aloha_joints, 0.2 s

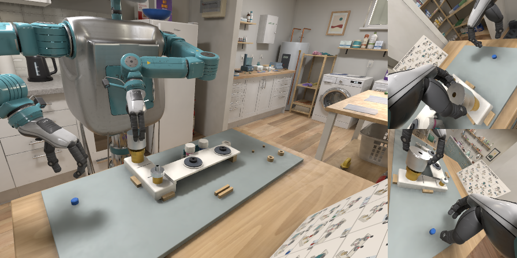R joints 91 93 -108 128 73 -35 5, 368 -331 122, 1 1 -100, 83 56 1, 44, tips 15 18 124, 24 77 126, 6 77 126. L joints 82 -3 -95 113 39 -94 95, 339 -116 149, 1 -1 -100, -94 34 -2, 52, tips 15 -8 125, 24 -75 125, 7 -76 125. Torso joints 373. Base. Camera 898 -439 436, -63 67 -39, 71 70 5
[1.437, -0.050, -1.663, 1.970, 0.685, -1.646, 1.656, 0.55, 0.015, -0.008, 0.125, 0.024, -0.075, 0.125, 0.007, -0.076, 0.125, 1.586, 1.617, -1.882, 2.239, 1.276, -0.618, 0.092, 0.46, 0.015, 0.018, 0.124, 0.024, 0.077, 0.126, 0.006, 0.077, 0.126, 0.373, 0.000, 0.000, 0.000]

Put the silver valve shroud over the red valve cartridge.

[1.411, -0.048, -1.665, 1.965, 0.659, -1.648, 1.646, 0.39, 0.015, -0.021, 0.124, 0.024, -0.070, 0.124, 0.006, -0.070, 0.124, 1.585, 1.617, -1.883, 2.239, 1.274, -0.617, 0.093, 0.46, 0.015, 0.018, 0.124, 0.025, 0.077, 0.125, 0.006, 0.076, 0.126, 0.373, 0.000, 0.000, 0.000]
